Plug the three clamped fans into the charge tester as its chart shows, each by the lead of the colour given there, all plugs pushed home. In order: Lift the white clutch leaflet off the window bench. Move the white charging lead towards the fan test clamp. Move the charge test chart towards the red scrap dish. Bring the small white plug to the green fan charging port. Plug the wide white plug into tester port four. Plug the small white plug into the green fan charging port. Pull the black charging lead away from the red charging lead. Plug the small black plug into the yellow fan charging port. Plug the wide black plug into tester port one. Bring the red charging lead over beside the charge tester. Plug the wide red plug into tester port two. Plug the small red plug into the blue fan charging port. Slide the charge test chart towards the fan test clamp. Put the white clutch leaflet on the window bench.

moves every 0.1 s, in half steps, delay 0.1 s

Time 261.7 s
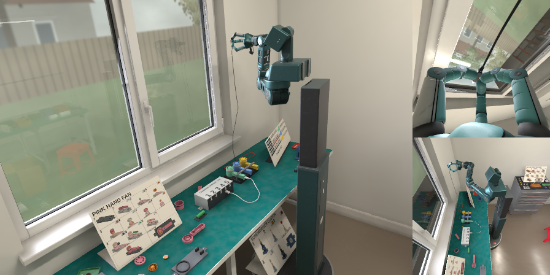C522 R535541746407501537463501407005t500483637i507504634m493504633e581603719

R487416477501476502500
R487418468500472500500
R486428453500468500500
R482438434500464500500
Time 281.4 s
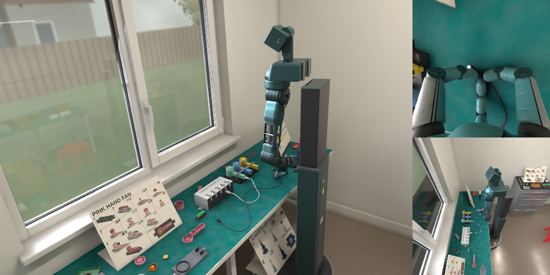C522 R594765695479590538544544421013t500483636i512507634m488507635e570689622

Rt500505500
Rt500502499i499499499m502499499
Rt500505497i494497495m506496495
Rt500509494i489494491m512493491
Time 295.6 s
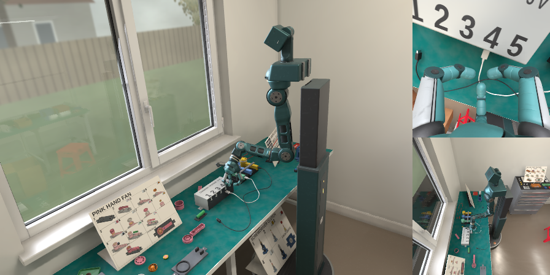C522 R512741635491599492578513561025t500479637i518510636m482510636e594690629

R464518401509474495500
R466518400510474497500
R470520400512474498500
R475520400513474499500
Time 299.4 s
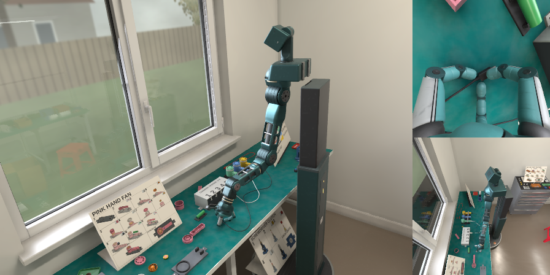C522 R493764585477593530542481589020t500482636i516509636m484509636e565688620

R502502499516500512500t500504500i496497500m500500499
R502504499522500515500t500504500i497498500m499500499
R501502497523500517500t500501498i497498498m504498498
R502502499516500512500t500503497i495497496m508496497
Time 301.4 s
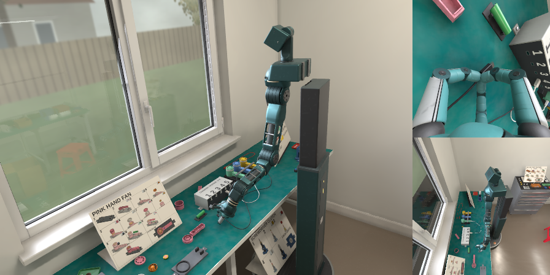C522 R493756585464580548545470584001t500490636i505503635m492505636e567688618

hold
Ri491495493
hold
hold
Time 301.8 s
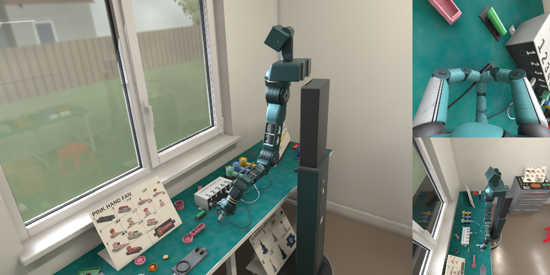C522 R493754585464580548545470584001t500490636i505503635m492505637e568688618

hold
R499498507502498499500
R501496513504496498500
R501496522504492498500
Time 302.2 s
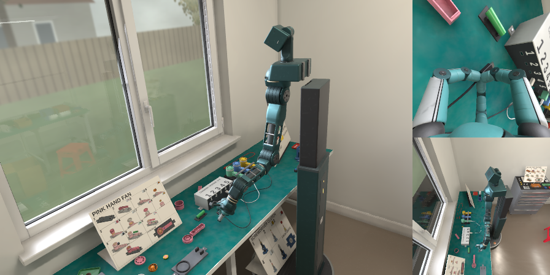C522 R493754586464580548545470584001t500490637i505503635m492505637e568688618

R501494531504488495500
R501494538505486493500
R499496544507484492500
R497498552510484492500
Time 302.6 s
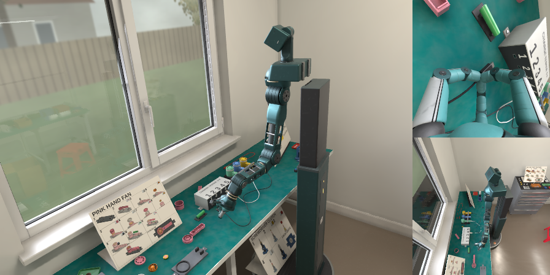C522 R493753593463580548535465587001t500490637i505503635m492505637e570689622

R495502557512484493500
R493502558515486494500
R495502553514488497500
R497502540511492499500
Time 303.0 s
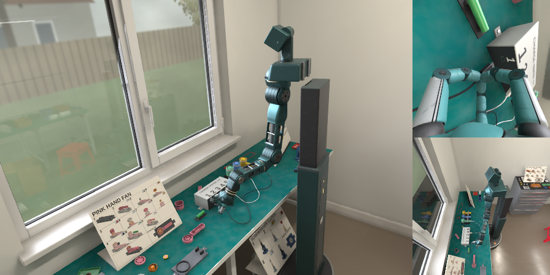C522 R492753606461577551523455586001t500490637i505503635m492505637e573690627

R498502526506494499500
R498500513
hold
hold
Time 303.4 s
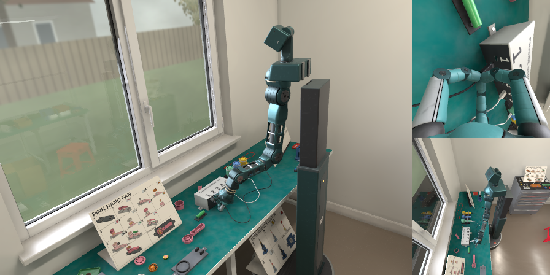C522 R492753611460575552520452585001t500490637i505503635m492505637e575691629

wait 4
R498500501501500502500
R496500502
R493500504
R490500503501500502500
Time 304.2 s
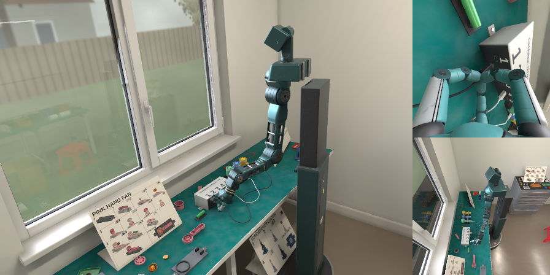C522 R491753611459575552520451585001t500490637i505503635m492505637e575691629

R490500503
R491502505
R494502506
R496502505
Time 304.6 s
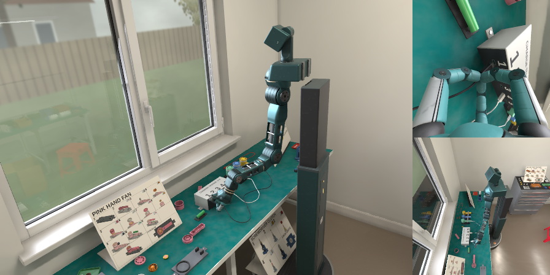C522 R489753611458574553520451585001t500490637i505503635m492505637e573690628

R498504505
R500504504
R498502505
R496500505
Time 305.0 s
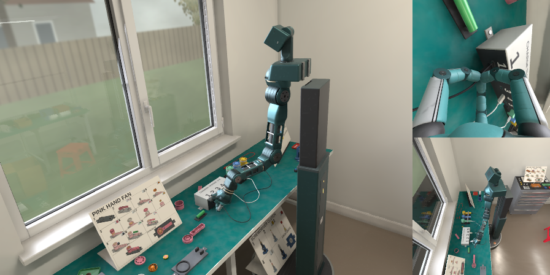C522 R489754612459574553521451585001t500490637i505503635m492505637e573690628

R493498504
R489496506t500510493i490494491m514492489
R489498508t500511492i488493490m515491488
R488498511501500502500t500512491i487493488m517490486
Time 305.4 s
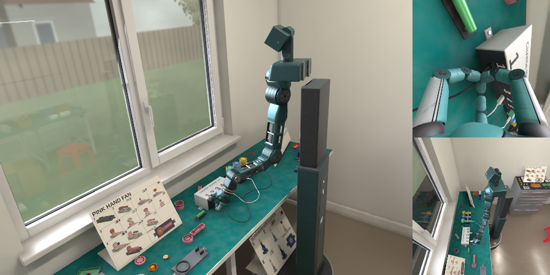C522 R488754613459574553520451585001t500490636i505503635m492505637e573690628

R486498512
R482496512
R482496512
hold
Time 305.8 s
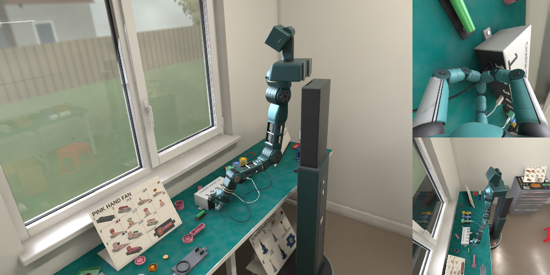C522 R488753614459574553520451585001t500490636i505503635m491505637e572690628

hold
Ri487493489
hold
R492500507
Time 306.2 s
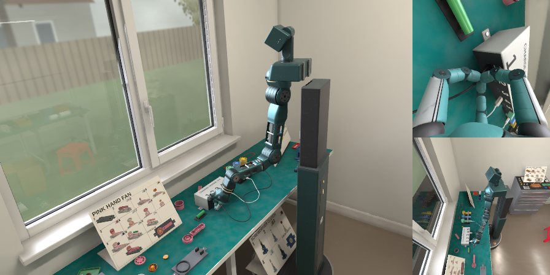C522 R487753614459574553520451585001t500490636i505503635m491505637e572690628

R496500502
R500500500t500510493i489494491m515492488
Rt500502496i498499496m506497494
R500500500t500493500i509505500m495503498
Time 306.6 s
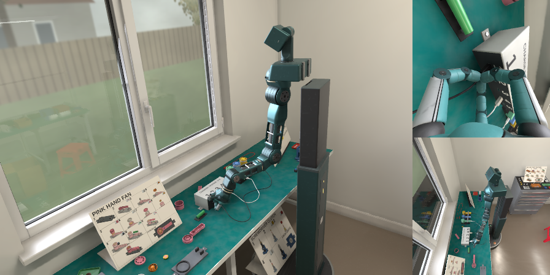C522 R487753614458574553521451585000t500490636i505503635m492505637e572690628

Rt500489501i512507501m491505499
Rt500489502m490506501
Rt500494500i507504502
Rt500499500m497502501
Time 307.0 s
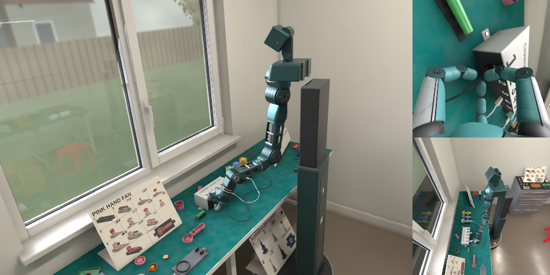C522 R487753614458574553521451585019t500481637i515508635m485509636e572690628

hold
Rt500501500
hold
R500498500
R500496500
R502490499
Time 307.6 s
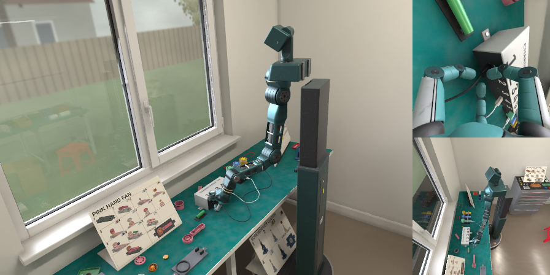C522 R487753614458574553521451585024t500480637i517510636m482510636e573690628

R504480498
R507470501499502498500
R511460508497508499500
R515456524495518498500
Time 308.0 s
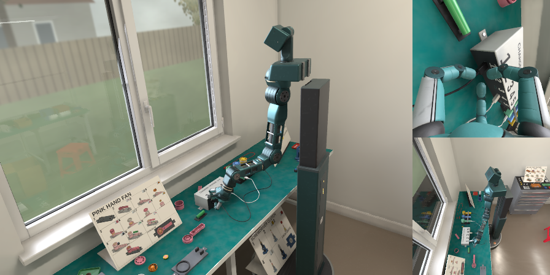C522 R487750614458574553521451585024t500480637i517510636m482510636e573690629

R518460545492528498500
R520468565488538500500
R520476582486548499500
R520480594484554500500
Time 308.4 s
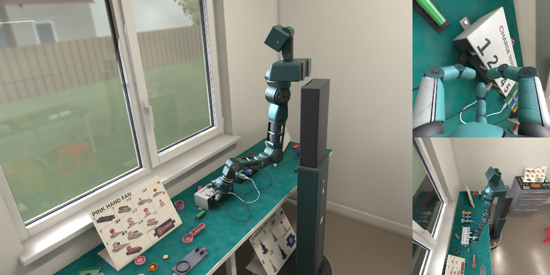C522 R492741623470578555537457582024t500480637i517510636m482510636e577691631

R520482599483556502500
R519488601484556504500
R517492602484556504500
R516494603485556506500
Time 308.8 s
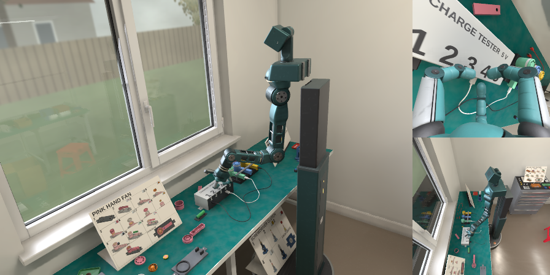C522 R497737644491585551568468565024t500480637i517510636m482510636e579691633

R516494603486556508500
R518496604486556508500
R522498607487556509500
R527498606488554511500
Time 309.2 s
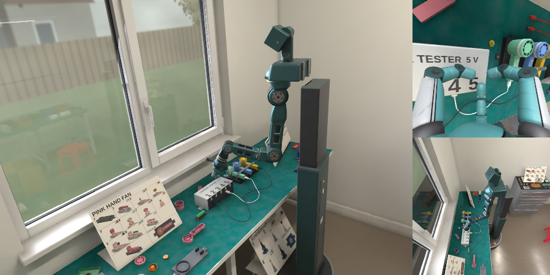C522 R501736663505591542589477539024t500480637i517510636m482510636e577691635

R529496607488554511500
R535494604488554511500
R538492598489552513500
R542488593490552515500
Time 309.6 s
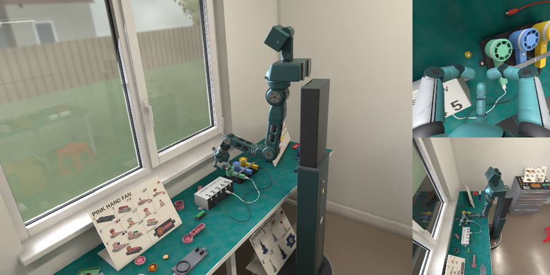C522 R507736686512595528599487501024t500480637i517510636m482510636e574690640

R546484591488552516500
R549480589488552516500
R552474586486552517500
R544478576488546516500
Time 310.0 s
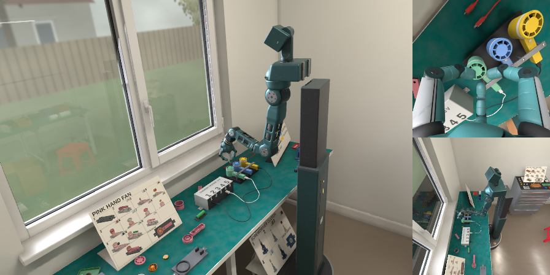C522 R518732708509599512591497458024t500480637i517510636m482510636e572689647

R531492565490538515500
R512514551494528510500
R490538540497518506500
R475554530499508503500
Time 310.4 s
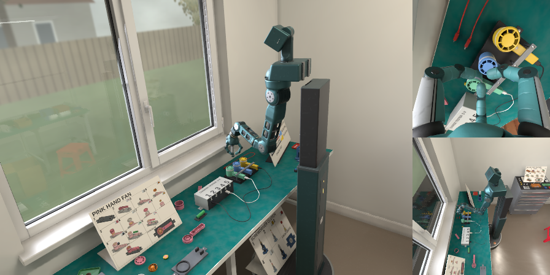C522 R525731723499600502575502433024t500480637i517510636m482510636e571688654

R470558521
R474554514
R479546512
R486534508
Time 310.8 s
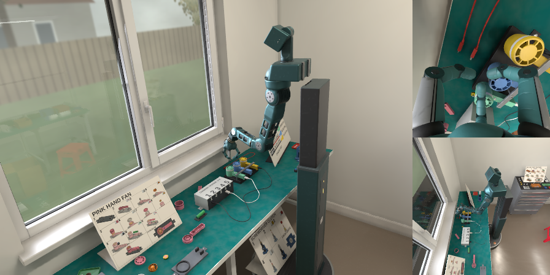C522 R519743728498600501572502431024t500480637i517510636m482510636e568686659

R493520504
R496510502
hold
hold
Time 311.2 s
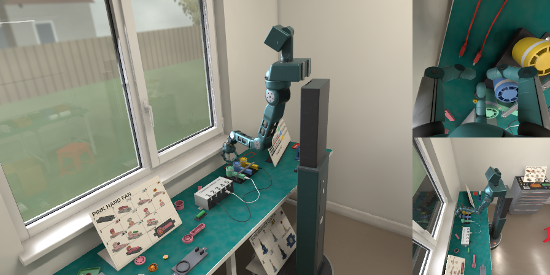C522 R517748729498600501572502431024t500480637i517510636m482510636e566685661

R500500500
hold
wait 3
R498512505
R498524513
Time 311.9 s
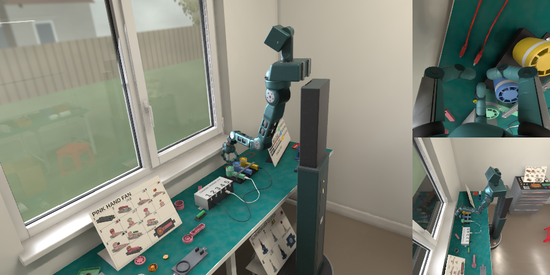C522 R517749729498600502572502431024t500480637i517510636m482510636e566685661

R499538514
R499548514
R499550507
R500542504500500500500
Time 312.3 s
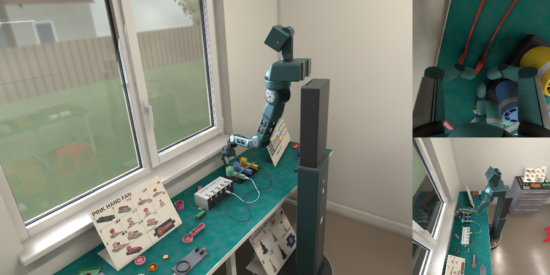C522 R516758732498600501572502431024t500480637i517510636m482510636e564683665

R502530499
R500518500
hold
R500502500
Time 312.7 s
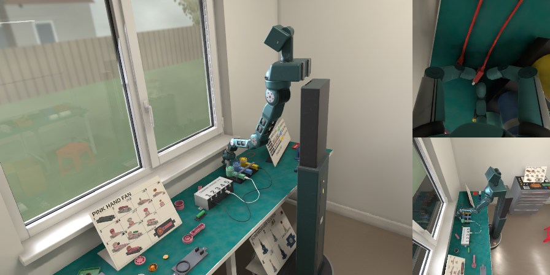C522 R517764732499600501572502431024t500480637i517510636m482510636e563681668

hold
Rt500503500i498499500m502499500
Rt500505500i496498500m504498500
Rm504497500
Rt500504500i496498500m504497500
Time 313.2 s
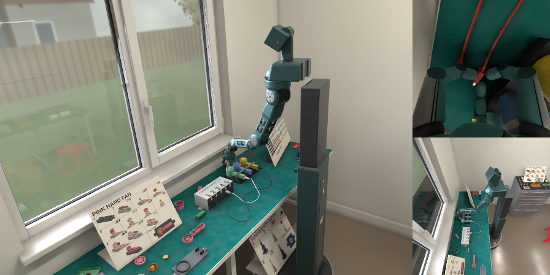C522 R517764732498600501572502431019t500483637i515509636m484509637e562681668

Rt500499500i496498500m502499500
Rt500502498i496498497m504498497
Rt500506495i492495493m508495493
Rt500510493i489494491m511493491
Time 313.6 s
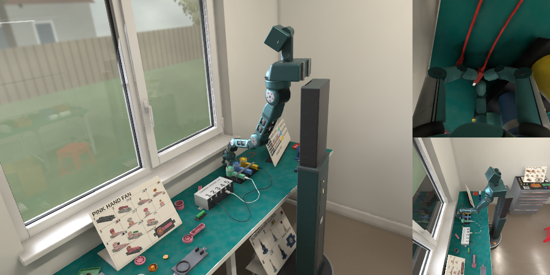C522 R517764732498600501572502431014t500484636i512507636m487508636e562681668

Ri491494493m509494493
Rt500511493i492495495m508495495
Ri495496497m505496498
Ri493496495m506496496
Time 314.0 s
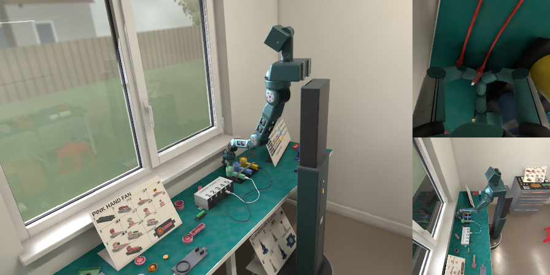C522 R517764732498600501572502431008t500482637i508505633m492505633e562681668

hold
R500496500m507496494
R500488500
R500478500
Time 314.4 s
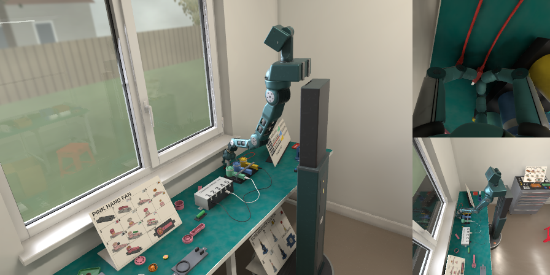C522 R517763732498600501572502431008t500482637i508505634m492505633e563681667

R502470499
R503464496
R503462496
R503464496
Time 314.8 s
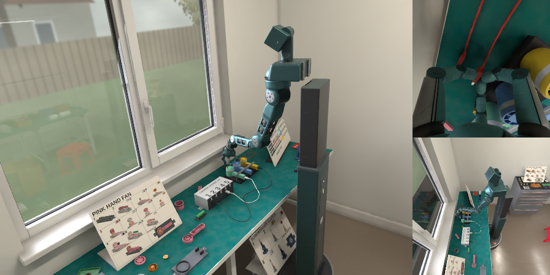C522 R517756732498600501572502431008t500482637i508505634m492505633e564683665

R505468497
R505478497
R503486496
hold
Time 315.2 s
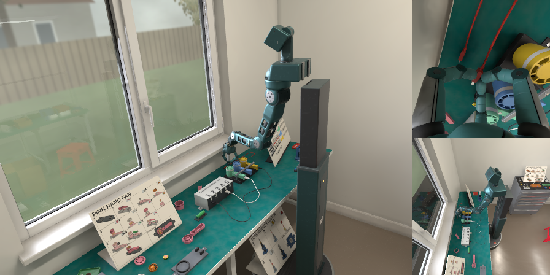C522 R518750731498600501572502431008t500482637i508505634m492505633e566684663

R500498500
hold
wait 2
R502492499
R503484496500498500500
